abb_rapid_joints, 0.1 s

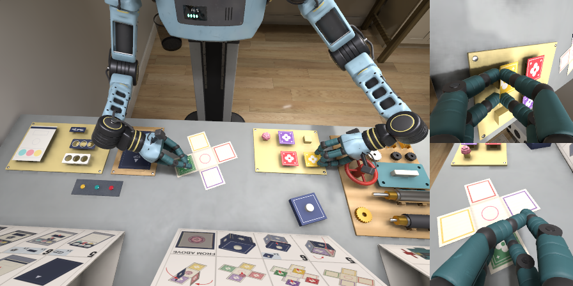R joints 15 15 -12 95 -110 90 -160, 459 -62 857, -1 81 -59, 100 2 0, 0, tips 19 23 123, 19 33 139, -19 11 140, -19 -11 139. L joints 9 49 2 83 85 -98 88, 429 370 839, 1 -60 -80, 1 -80 60, 0, tips 19 4 130, 19 -8 130, -19 -8 130, -19 4 130. Torso joints 688. Base. Camera 744 50 1445, -50 -3 -87, -6 100 0
T_ROB_R: MoveAbsJ [15.3,15.0,-11.9,94.9,-109.7,90.0,-159.7], vmax, fine, tool0;
T_ROB_R: g_MoveTo 0.0;
T_ROB_R: Set_thumb [18.6,23.1,123.4];
T_ROB_R: Set_index [18.6,32.6,139.1];
T_ROB_R: Set_middle [-18.6,10.7,139.5];
T_ROB_R: Set_ring [-18.6,-10.5,139.4];
T_ROB_L: MoveAbsJ [8.8,49.2,2.2,82.8,85.4,-98.1,88.2], vmax, fine, tool0;
T_ROB_L: g_MoveTo 0.0;
T_ROB_L: Set_thumb [18.6,4.1,129.9];
T_ROB_L: Set_index [18.6,-8.1,129.9];
T_ROB_L: Set_middle [-18.6,-7.7,130.2];
T_ROB_L: Set_ring [-18.6,4.4,130.0];
Set_torso [687.9];
Set_base [0.0,0.0,0.0];

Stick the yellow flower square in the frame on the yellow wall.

T_ROB_R: MoveAbsJ [14.6,15.0,-11.4,95.6,-109.8,90.3,-159.6], vmax, fine, tool0;
T_ROB_R: Set_thumb [18.6,28.6,118.9];
T_ROB_R: Set_index [18.6,21.6,138.3];
T_ROB_R: Set_middle [-18.6,10.9,139.5];
T_ROB_R: Set_ring [-18.6,-10.6,139.4];
T_ROB_L: MoveAbsJ [8.4,50.2,4.1,86.3,87.3,-99.9,92.0], vmax, fine, tool0;
T_ROB_L: Set_thumb [18.6,-1.9,127.0];
T_ROB_L: Set_index [18.6,1.6,126.0];
T_ROB_L: Set_middle [-18.6,2.8,125.1];
T_ROB_L: Set_ring [-18.6,-5.4,125.0];
Set_base [0.1,-0.2,0.0];
